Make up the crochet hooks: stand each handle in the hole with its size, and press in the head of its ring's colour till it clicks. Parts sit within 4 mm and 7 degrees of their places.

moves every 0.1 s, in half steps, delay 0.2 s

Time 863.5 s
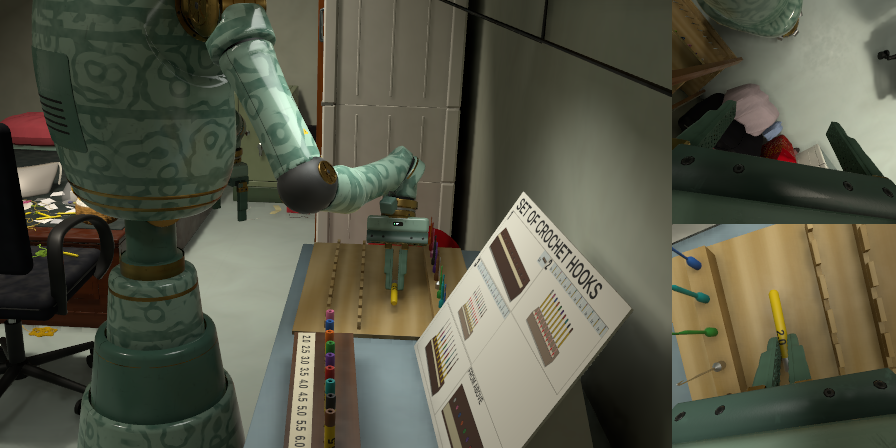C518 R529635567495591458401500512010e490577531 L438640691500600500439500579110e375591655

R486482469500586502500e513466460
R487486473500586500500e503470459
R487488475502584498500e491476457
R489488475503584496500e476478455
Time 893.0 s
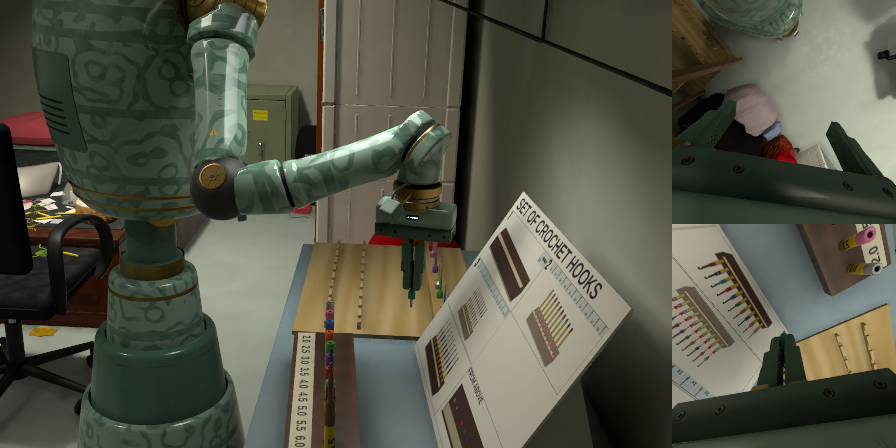C518 R528610506501600501404500529004e458574513 L438640691500600500439500579110e374591655

R438488371e470486486
R436488371498498500500e480486484
R436488373498498500500e488482481
R438488375498496500500e497478478
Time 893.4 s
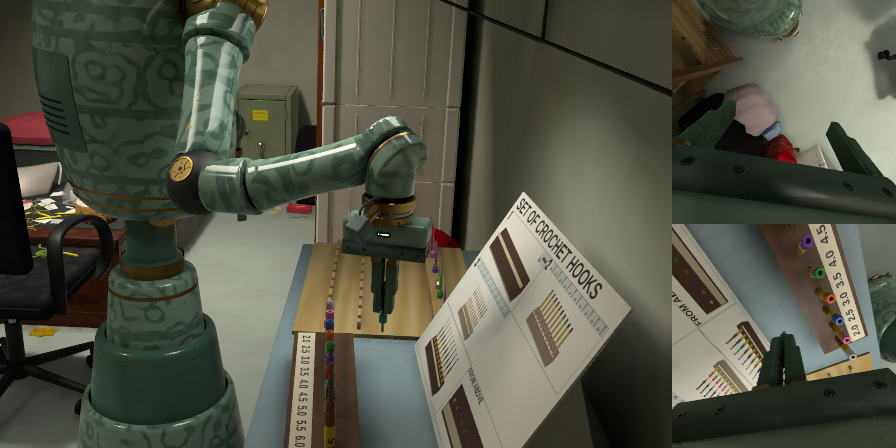C518 R515608480500600501404500527004e452571509 L438640691500600500439500579110e375591655

R443488382e505476475
R452492403
R463494428
R476496455
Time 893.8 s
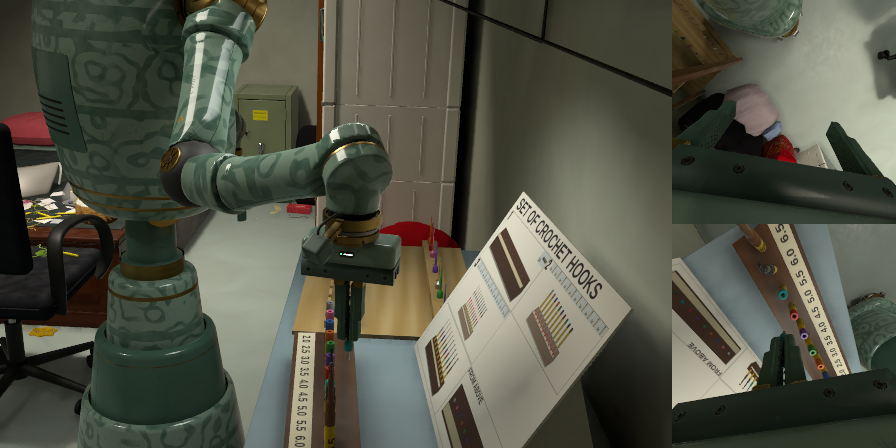C518 R504606456500600501403500525004e452566504 L438640691500600500439500579110e375591655

R489496475
R495498491
hold
hold
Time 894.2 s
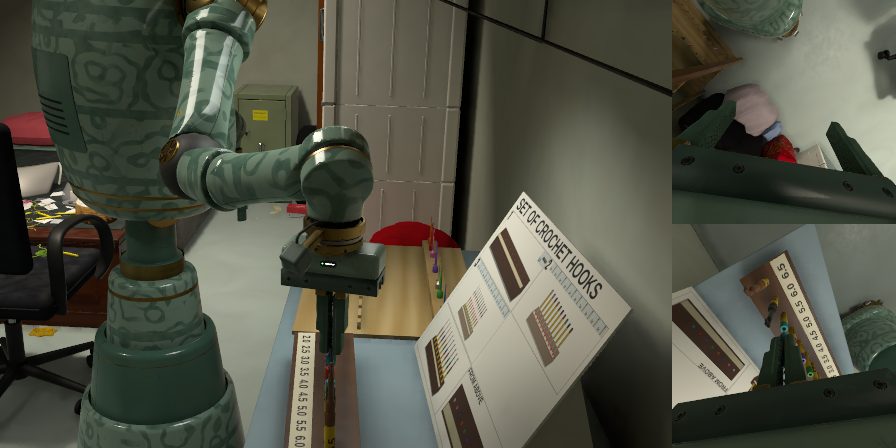C518 R501605450500600500403500525004e452564502 L438640691500600500439500579110e375591655

hold
R500508500
R502516500
R500522502
R500522502
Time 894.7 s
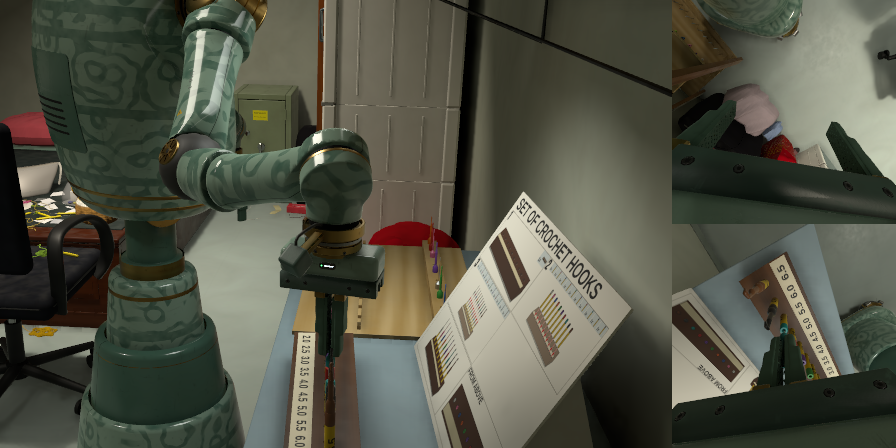C518 R501607450500600500403500525004e453564503 L438640691500600500439500579110e375591655

R498524500
R500532500
R500534500
R498540500
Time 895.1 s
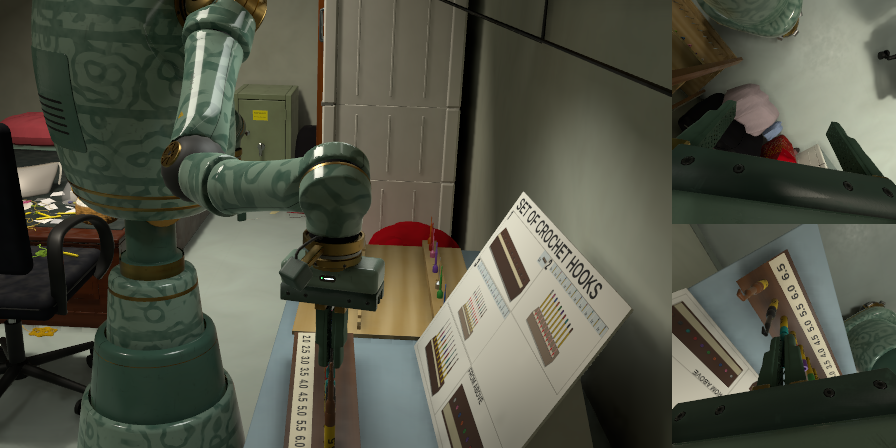C518 R501610450500600500403500525004e453565503 L438640691500600500439500579110e375591655

hold
hold
R498520500
R498510500e501508506
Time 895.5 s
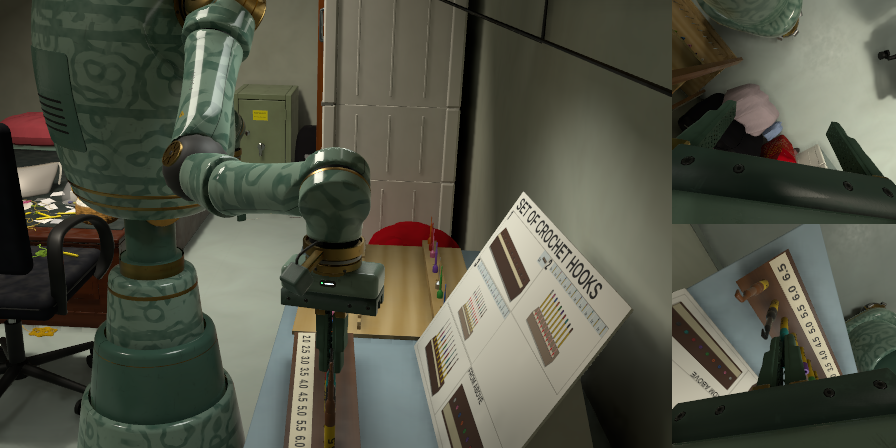C518 R501611450500600499403500525004e453565504 L437640691500600500439500579110e374591655

R498500500e502504504
R500490500
hold
R500492500
